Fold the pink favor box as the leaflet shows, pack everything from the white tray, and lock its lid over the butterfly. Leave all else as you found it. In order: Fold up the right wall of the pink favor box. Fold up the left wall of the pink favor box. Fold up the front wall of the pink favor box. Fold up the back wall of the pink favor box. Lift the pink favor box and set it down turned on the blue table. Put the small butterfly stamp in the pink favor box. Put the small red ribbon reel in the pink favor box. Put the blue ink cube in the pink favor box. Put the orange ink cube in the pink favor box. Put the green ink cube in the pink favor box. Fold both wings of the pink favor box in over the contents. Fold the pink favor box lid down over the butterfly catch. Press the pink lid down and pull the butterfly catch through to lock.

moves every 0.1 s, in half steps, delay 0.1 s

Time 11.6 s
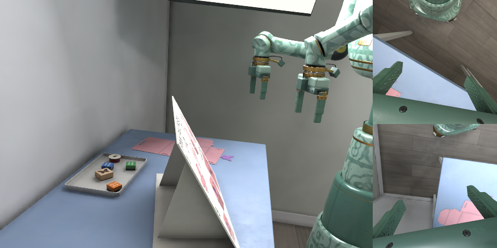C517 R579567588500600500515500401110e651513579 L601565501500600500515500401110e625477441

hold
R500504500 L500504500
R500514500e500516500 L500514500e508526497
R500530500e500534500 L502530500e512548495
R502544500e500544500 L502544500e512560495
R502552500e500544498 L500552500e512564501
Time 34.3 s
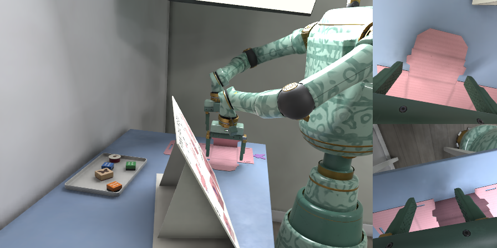C517 R536605577503599488599495484054e578532640 L541613521501600508401499515110e574543454

R407518483472502497461 L497494474
R425520462472502497500 L500498490494500500500
R462520445478502499500 L500498498
R500522438482502499500
R523520449488502500500
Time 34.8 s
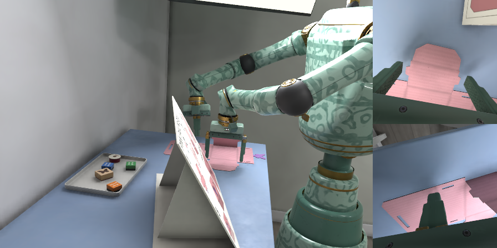C517 R518610570507594466598487485000e573538627 L540612516500600500401500515110e572540453

R529516467492500500500e508510502
R520508483
R510502494
hold
hold
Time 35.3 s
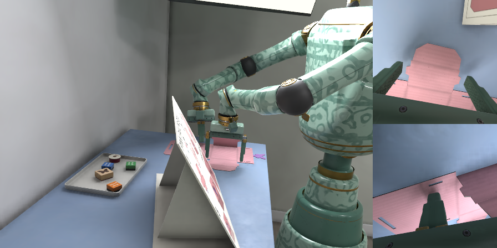C517 R522613564507592461598487485000e574541626 L540612516500600499401500515110e572540453

R500508500 L500516498
R498518498 L500530496502500500500
R498520498 L500532496
R498514500 L502524498
R500510502 L502512500
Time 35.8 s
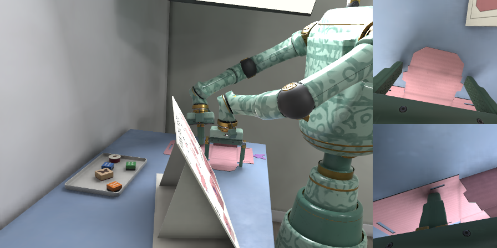C517 R522616563507592461598486485000e574542625 L540616516500600500401500515110e574543454

hold
hold
L498500500500500500484
hold
L500500502
hold
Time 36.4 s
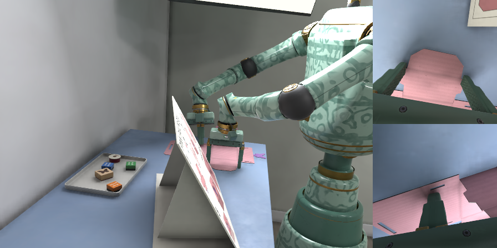C517 R522616563507592461598487485000e574542624 L540618515500600500401500515098e574544454

hold
hold
L500494502
L500488502
L498482504
L498478504
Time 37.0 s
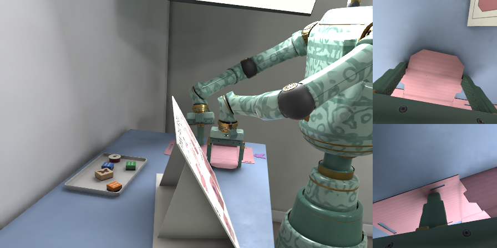C517 R522616563507592461598486485000e574542625 L541617516500600500401500515098e574543454

L498472510
L500470514
L501468520
L503470526
L503472532
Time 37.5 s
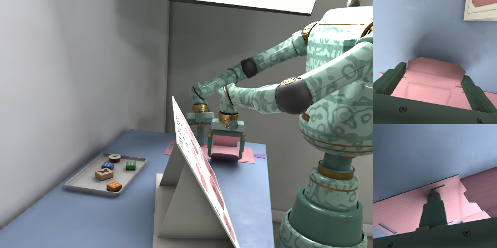C517 R522616563507592461598487485000e574542625 L541610518500600500401500515098e572540454

L503476538
L505482542
L505488546
L505496546
L505504546
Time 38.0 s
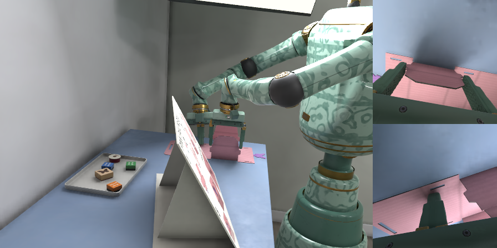C517 R522616563507592461598487485000e574542625 L542604529500600500401500515098e569537461

L505510544
L505516542
L505522536
L505526532
L505528526
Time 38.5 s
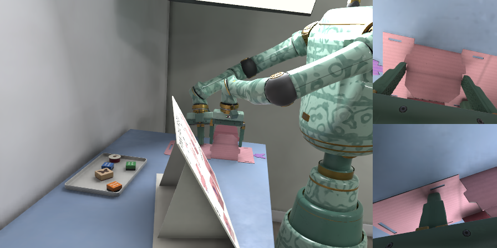C517 R522616563507592460598486485000e574542625 L544607540500600500401500515099e569539472

L505530522
L504530516
L502526512
L502520506
L502514504
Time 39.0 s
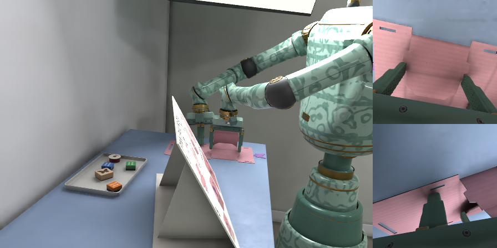C517 R522616563507592461598486485000e574542625 L544614544500600500401500515098e571543479

hold
hold
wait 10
L500496500
L500488498
L500478492
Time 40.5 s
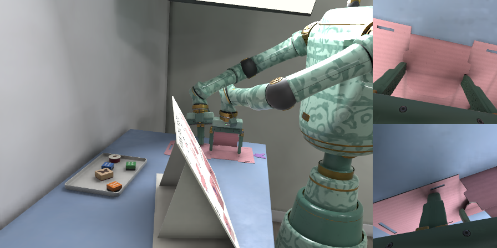C517 R522616563507592461598486485000e574542625 L545615544500600500401500515098e572543479

L500472486
L497468480
L497468474
L495472468
L495478464
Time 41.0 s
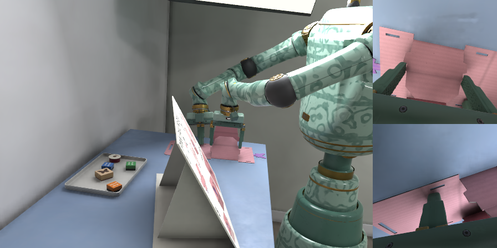C517 R522616563507592460598486485000e574542625 L544608540499600501401499515099e570540473

L495484464
L495490468
L495494476
L496498484
L498500490
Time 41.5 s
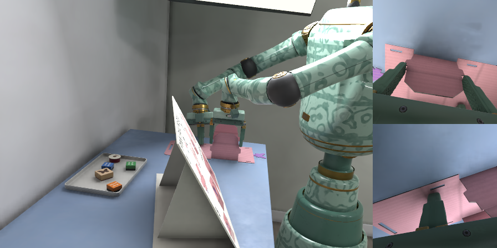C517 R522616563507592461598486485000e574542625 L543604533500600501401499515098e569538465

L498500492
hold
hold
hold
hold
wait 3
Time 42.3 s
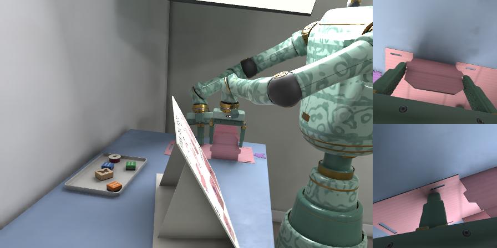C517 R522616563507592461598487485000e574542625 L543604530500600500401500515098e569537464

L498500500
L498500500500500500512
hold
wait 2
L500500496
L499500480
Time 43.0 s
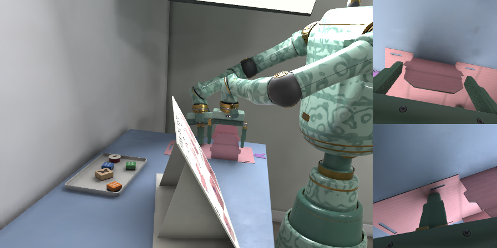C517 R522616563507592461598486485000e574542625 L542604530500600500401500515110e569537464

L501500466
L509500464500492500500
R502506500 L523502469500480498462
R502492498502500498500 L551502477500460498500
R504478492502500494500 L580502484500444500500
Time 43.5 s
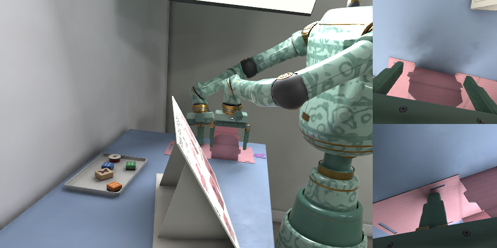C517 R522616563507592461598486485000e574542625 L545604523500600501400500509093e570537456

R515470480506498486500 L600504493500432500500
R531476467509494478500 L608508503500424498500
R549488465513490466500 L605510519500418498500
R559500468517490457500 L597514535500416498500
R559506478517490459500 L582516554500414498500
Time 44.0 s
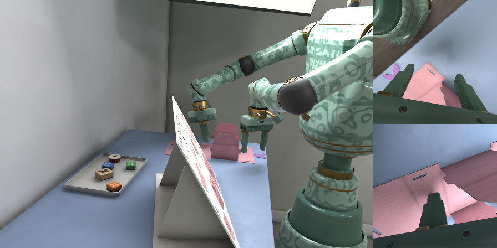C517 R526611558519592466596475487000e569539618 L567605522499600501411500455072e573539451

R552508489513492466500 L562518566500416498500e502532570
R532506495507494480500 L538518571500420498500e504530574
L522518565500430498500e506524566
L511514550500448500500
L507510534502466500500
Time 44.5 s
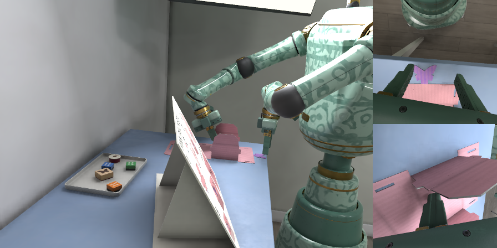C517 R538613554547586478586450489000e566540608 L583610539500600500472500404072e573546468

L503506518502484500500
L500502506
hold
hold
hold
hold
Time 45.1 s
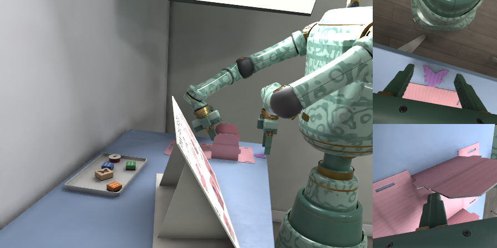C517 R538613554547586478586450489000e566540608 L584612543500600500487500401072e574548472

L502498500
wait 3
R502506490 L500516496
R503514482502502498500 L500532494
R503518482 L502534496
R502516490500500500500 L500524498
